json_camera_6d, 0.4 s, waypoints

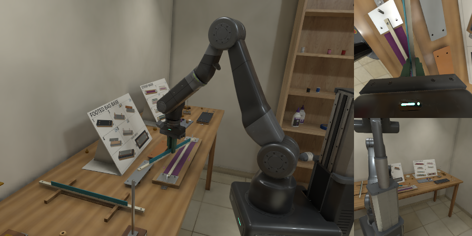R -26 146 1105, -6 95 30, -82 -22 52, 11. Base. Camera 571, 6 -95 -31
{"arm": {"position": [-0.026, 0.146, 1.105], "rotation": [-0.563, 0.216, -0.798, -0.824, -0.219, 0.522], "gripper": 0.011}, "base": [0.000, 0.000, 0.000]}

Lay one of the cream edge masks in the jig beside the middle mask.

{"arm": {"position": [0.034, 0.137, 1.167], "rotation": [-0.342, 0.274, -0.899, -0.938, -0.158, 0.309], "gripper": 0.000}, "base": [0.000, 0.000, 0.000]}
